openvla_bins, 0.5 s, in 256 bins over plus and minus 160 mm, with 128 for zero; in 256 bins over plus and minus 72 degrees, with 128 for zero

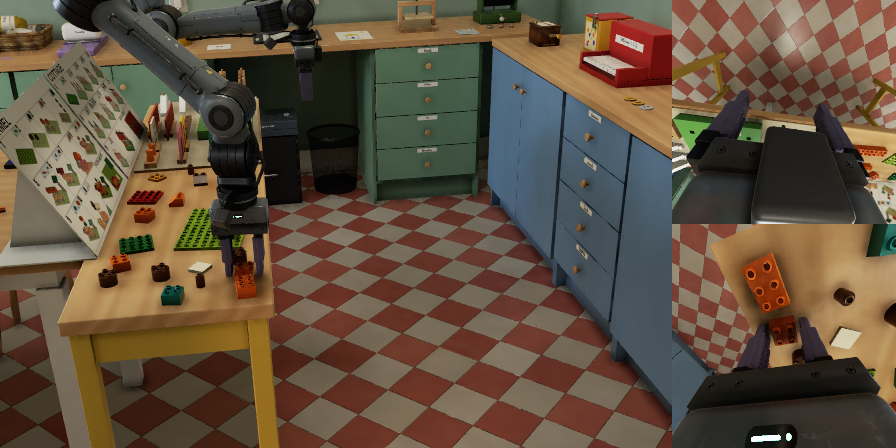R -161 76 1370, 4 91 40, -100 4 0, 43. L -79 -350 2046, 4 92 40, 9 40 -91, 94. Base. Camera 1389, -4 -92 -40

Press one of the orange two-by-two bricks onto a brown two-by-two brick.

128 128 128 128 128 128 59 128 128 128 128 128 128 255 128 128 128
